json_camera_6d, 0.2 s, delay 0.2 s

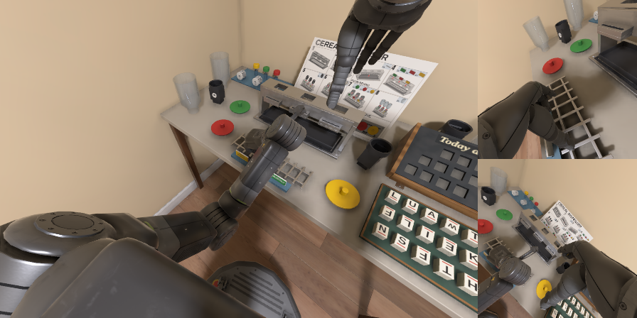R 169 -133 301, 4 61 79, 43 -72 54, 96, tips 15 -12 123, 21 106 124, 4 106 125, -13 107 122, -28 104 102. L 81 -36 646, 18 46 87, 76 49 -42, 70, tips 15 12 123, 15 -101 125, 7 -44 74, -10 -40 66, -21 -39 59. Base. Head 26 48. Camera 545, -4 -61 -79
{"right": {"position": [0.169, -0.133, 0.301], "rotation": [-0.901, -0.321, 0.292, 0.432, -0.722, 0.540], "gripper": 0.096, "thumb": [0.015, -0.012, 0.123], "index": [0.021, 0.106, 0.124], "middle": [0.004, 0.106, 0.125], "ring": [-0.013, 0.107, 0.122], "little": [-0.028, 0.104, 0.102]}, "left": {"position": [0.081, -0.036, 0.646], "rotation": [0.621, -0.739, 0.260, 0.762, 0.492, -0.422], "gripper": 0.070, "thumb": [0.015, 0.012, 0.123], "index": [0.015, -0.101, 0.125], "middle": [0.007, -0.044, 0.074], "ring": [-0.010, -0.040, 0.066], "little": [-0.021, -0.039, 0.059]}, "base": [0.000, 0.000, 0.000], "head": [0.449, 0.832]}

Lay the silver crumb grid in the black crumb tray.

{"right": {"position": [0.169, -0.133, 0.300], "rotation": [-0.901, -0.320, 0.293, 0.432, -0.722, 0.541], "gripper": 0.096, "thumb": [0.015, -0.012, 0.123], "index": [0.021, 0.106, 0.124], "middle": [0.004, 0.106, 0.125], "ring": [-0.013, 0.107, 0.122], "little": [-0.028, 0.104, 0.102]}, "left": {"position": [0.082, -0.030, 0.654], "rotation": [0.621, -0.739, 0.260, 0.762, 0.492, -0.422], "gripper": 0.056, "thumb": [0.015, 0.002, 0.124], "index": [0.015, -0.097, 0.125], "middle": [0.007, -0.044, 0.074], "ring": [-0.010, -0.040, 0.066], "little": [-0.021, -0.039, 0.059]}, "base": [0.000, 0.000, 0.000], "head": [0.449, 0.832]}
